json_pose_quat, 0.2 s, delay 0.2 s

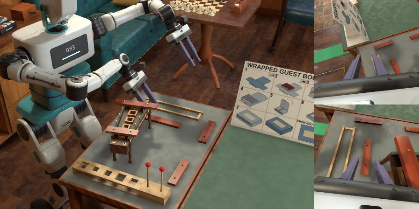R 445 193 71, 59 15 -79, 24 -97 0, 54. L 532 391 253, 61 5 -79, 8 -100 0, 39. Base. Camera 1513 -1022 1196, -54 63 -57, 76 64 -1
{"right": {"position": [0.445, 0.193, 0.071], "rotation": [0.039, -0.940, -0.117, -0.318], "gripper": 0.054}, "left": {"position": [0.532, 0.391, 0.253], "rotation": [0.014, -0.945, -0.040, -0.325], "gripper": 0.039}, "base": [0.000, 0.000, 0.000]}

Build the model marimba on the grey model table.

{"right": {"position": [0.445, 0.192, 0.047], "rotation": [0.041, -0.940, -0.117, -0.318]}}
